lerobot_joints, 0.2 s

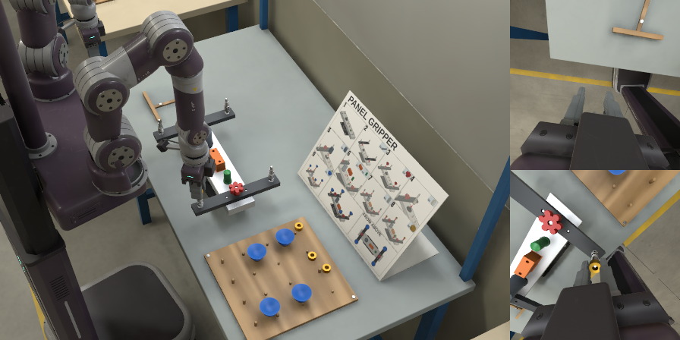R joints 8 1 53 126 -5 1 45, 246 -214 143, 0 0 -100, -74 -68 0, 20. L joints 48 12 40 110 0 18 -59, 261 409 167, 0 0 -100, -21 -98 0, 37. Torso joints 820. Base. Camera -271 -1192 1448, 39 54 -74, 82 -58 0
{"right_j1.pos": 7.7, "right_j2.pos": 0.9, "right_j3.pos": 53.0, "right_j4.pos": 125.7, "right_j5.pos": -5.4, "right_j6.pos": 0.5, "right_j7.pos": 45.3, "right_grip.pos": 22, "left_j1.pos": 47.5, "left_j2.pos": 12.4, "left_j3.pos": 40.0, "left_j4.pos": 109.8, "left_j5.pos": -0.3, "left_j6.pos": 17.9, "left_j7.pos": -59.4, "left_grip.pos": 39, "t1.pos": 819.8, "forward.pos": 0.0, "left.pos": 0.0, "turn_left.pos": 0.0}

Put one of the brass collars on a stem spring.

{"right_j1.pos": 7.7, "right_j2.pos": 1.9, "right_j3.pos": 54.3, "right_j4.pos": 124.7, "right_j5.pos": 0.1, "right_j6.pos": -0.9, "right_j7.pos": 39.7, "right_grip.pos": 0, "left_j1.pos": 47.5, "left_j2.pos": 12.6, "left_j3.pos": 40.1, "left_j4.pos": 109.7, "left_j5.pos": -0.3, "left_j6.pos": 17.6, "left_j7.pos": -59.5, "left_grip.pos": 39, "t1.pos": 821.2, "forward.pos": 0.0, "left.pos": 0.0, "turn_left.pos": 0.0}
